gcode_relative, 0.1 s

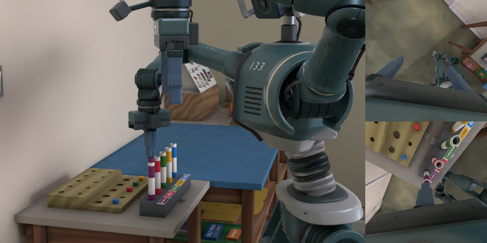R 356 -217 178, 0 0 -100, -92 -39 0, 0. L 358 402 437, 0 0 -100, 0 -100 0, 110. Base. Camera 451 1312 563, -12 -97 -19, -99 12 -1

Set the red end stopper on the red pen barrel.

T1 G91 G1 X2.4 Y-5.7 Z1.5
